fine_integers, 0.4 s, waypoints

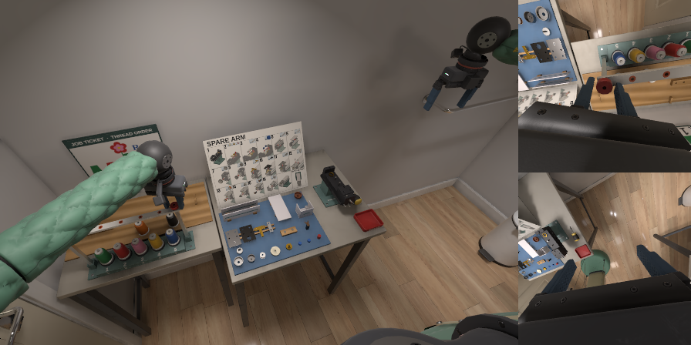R 755 -341 1289, 0 0 -100, 0 -100 0, 110. L 620 571 1081, 0 1 -100, 19 98 1, 37. Base. Camera 125 361 1722, 68 -9 -73, -13 -99 0
75490,-34051,128947,31402,4,-37,11000,62039,57057,108087,-2959,-31262,-104,3693,0,0,0

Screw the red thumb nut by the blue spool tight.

75479,-34060,128947,31408,3,-32,11000,61983,56992,108135,10986,-29367,-43,3693,6,2,2
